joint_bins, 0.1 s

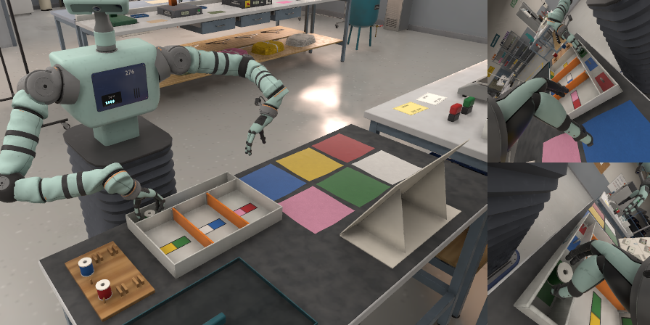R joints 27 42 -50 116 83 -73 -12, 314 -72 46, 0 0 -100, 1 100 0, 54, tips 13 6 104, 18 73 105, 3 72 105. L joints 16 77 -17 107 131 -80 -37, 381 337 176, 0 0 -100, -22 98 0, 81, tips 13 10 103, 18 -89 104, 3 -89 105. Torso joints 315. Base. Camera 1342 -539 856, -66 56 -50, 65 76 0

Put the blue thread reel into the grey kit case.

133 132 129 135 133 124 137 174 128 128 128 128 128 128 128 128 128 128 128 128 128 128 128 128 255 128 128 128 128 128 128 128 128 128 128 128 128 128
